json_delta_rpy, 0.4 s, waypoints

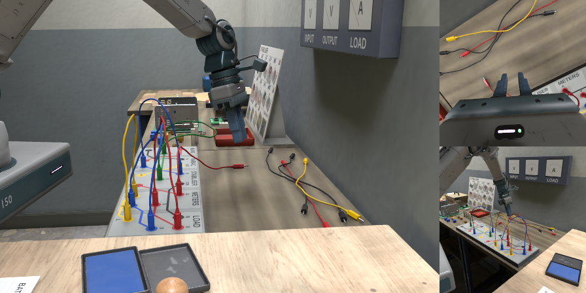R 605 171 113, 24 -6 -97, -20 -98 1, 23. Base. Camera 695 -800 354, -13 96 -26, 99 14 -1

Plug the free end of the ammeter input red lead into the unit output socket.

{"arm": {"position": {"x": 18.6, "y": 79.5, "z": -32.8}, "rotation": {"roll": -4.0, "pitch": -19.3, "yaw": 13.1}}}
